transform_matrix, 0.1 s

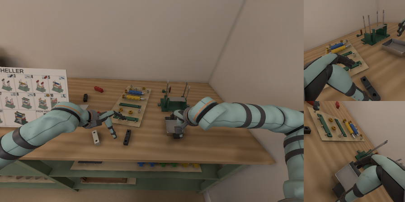R 420 -213 104, 0 0 -100, 100 0 0, 81, tips 13 -10 103, 20 89 104, 6 90 105. L 477 32 97, -19 -46 -87, -93 37 0, 81, tips 13 10 103, 20 -89 104, 6 -89 105. Base. Camera 174 -23 476, 75 -22 -63, -24 -97 4
right matrix: 0.001 1.000 -0.004 0.420 1.000 -0.001 -0.001 -0.213 -0.001 -0.004 -1.000 0.104; gripper: 0.081; thumb: 0.013 -0.010 0.103; index: 0.020 0.089 0.104; middle: 0.006 0.090 0.105
left matrix: -0.324 -0.927 -0.188 0.477 -0.804 0.374 -0.462 0.032 0.499 0.001 -0.867 0.097; gripper: 0.081; thumb: 0.013 0.010 0.103; index: 0.020 -0.089 0.104; middle: 0.006 -0.089 0.105
base: 0.000 0.000 0.000

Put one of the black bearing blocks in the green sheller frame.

right matrix: 0.001 1.000 -0.005 0.420 1.000 -0.001 0.000 -0.213 0.000 -0.005 -1.000 0.104
left matrix: -0.324 -0.927 -0.187 0.478 -0.804 0.374 -0.463 0.032 0.499 0.000 -0.866 0.081; middle: 0.005 -0.090 0.105
